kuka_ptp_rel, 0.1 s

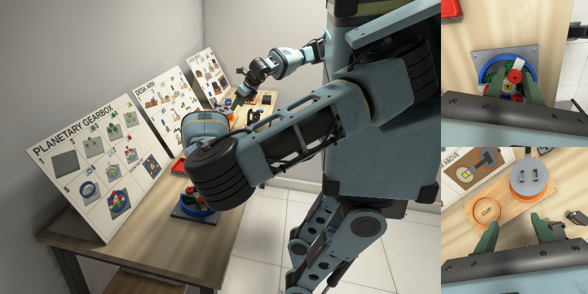R joints 33 71 -46 122 -143 72 71, 407 -395 123, 46 -16 -87, -34 -94 -1, 60. L joints 68 34 -87 105 -116 84 -37, 377 133 60, -2 0 -100, -95 32 2, 34. Torso joints 518. Base. Camera 160 769 576, 23 -84 -49, -96 -27 0

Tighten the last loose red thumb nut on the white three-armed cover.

L: PTP_REL {A1 -1.27, A2 -0.53, A3 1.59, A4 -0.30, A5 -0.82, A6 1.54, A7 11.96}
